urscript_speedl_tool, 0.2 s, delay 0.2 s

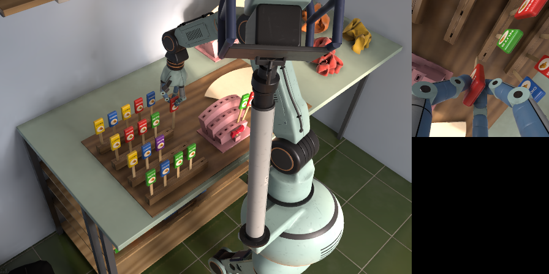R -57 1033 1155, -5 100 -3, -69 -1 73, 7, tips 0 -20 147, 5 3 147, -6 3 146. Base. Camera 1242, 4 73 69, 100 -6 0

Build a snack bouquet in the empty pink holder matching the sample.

speedl(in_tool([-0.122, -0.164, -0.068, 0.00, 0.00, 0.00]), a=5)
rq_move(244)
set_thumb([0.000, 0.000, 0.000])
set_index([0.000, 0.000, 0.000])
set_middle([0.000, 0.000, 0.000])
set_base([0.000, 0.000, 0.00])
